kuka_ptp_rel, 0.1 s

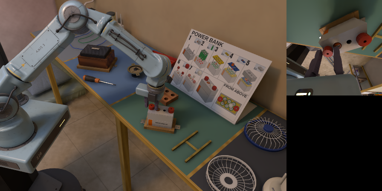R joints -48 50 -48 88 22 71 72, 594 200 102, 0 0 -100, 98 -19 0, 32. Torso joints 500. Base. Camera 706 -486 725, -18 76 -63, 97 23 0

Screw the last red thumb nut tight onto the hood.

PTP_REL {A1 1.60, A2 -1.22, A3 3.66, A4 -0.18, A5 -2.66, A6 -1.62, A7 -9.41}
